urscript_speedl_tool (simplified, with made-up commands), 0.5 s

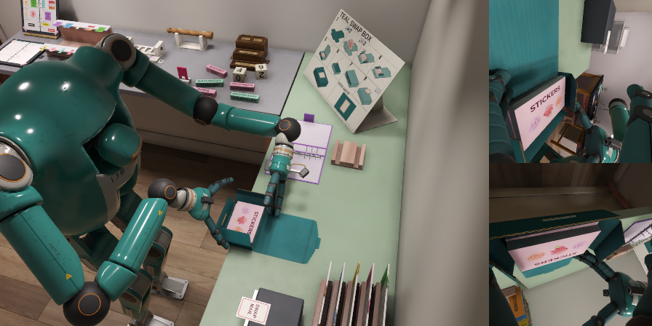R -93 939 691, 64 72 25, 2 -34 94, 126, tips 0 -96 131, 12 95 133, -12 95 133. L 26 905 681, -27 45 -85, -13 -89 -43, 126, tips 0 80 143, 12 -78 144, -12 -80 143. Base. Camera 989, -4 73 69, 100 5 0

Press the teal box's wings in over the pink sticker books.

right: speedl(in_tool([-0.004, -0.009, 0.062, 0.69, 0.02, 0.00]), a=5)
right: rq_move(0)
right: set_thumb([0.000, 0.000, -0.003])
right: set_index([0.000, 0.000, 0.000])
right: set_middle([0.000, 0.000, 0.000])
left: speedl(in_tool([0.000, -0.005, 0.003, 0.00, 0.00, 0.00]), a=5)
left: rq_move(0)
left: set_thumb([0.000, 0.000, 0.000])
left: set_index([0.000, -0.002, 0.000])
left: set_middle([0.000, 0.002, 0.000])
set_base([0.000, 0.000, 0.000])
